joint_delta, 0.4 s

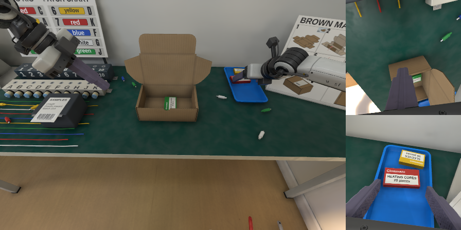R joints 84 54 -93 82 -124 46 -132, 699 -368 843, 70 -5 -71, -7 -100 0, 95. L joints 99 51 -92 81 -62 74 -69, 555 202 940, 11 -51 -85, 98 -8 18, 0. Torso joints 275. Base. Head -3 49. Camera 148 -4 1241, 66 -3 -75, -5 -100 0

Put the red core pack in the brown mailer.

R493482479472494472510500 L499500500501500499500500 T501
